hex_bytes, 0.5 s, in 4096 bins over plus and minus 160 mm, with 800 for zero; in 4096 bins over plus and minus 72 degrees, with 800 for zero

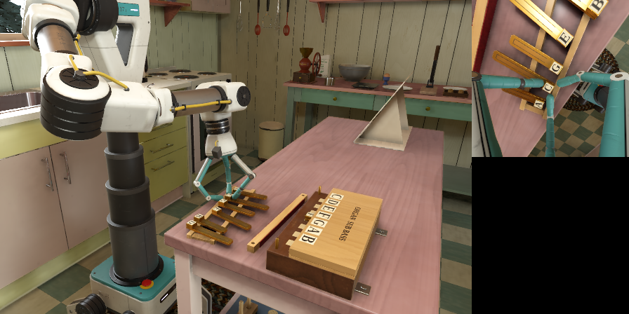R -12 446 819, 14 98 -9, -82 17 54, 29, tips 0 -21 168, 18 10 167, -18 10 167. Base. Camera 438, 0 35 94, 100 -1 0

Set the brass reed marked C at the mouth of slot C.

800800800800800800F058008727C07847B37BC8827B77B9800800800
